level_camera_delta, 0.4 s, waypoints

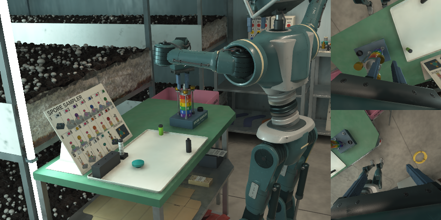R 455 338 2136, 0 100 0, 72 0 70, 110. L 54 568 1923, 0 100 0, -89 -1 -46, 32. Base. Camera 1653, -2 34 94, 100 6 0

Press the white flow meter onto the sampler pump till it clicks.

R499500499500500500500 L414522411501446500503 B500500500
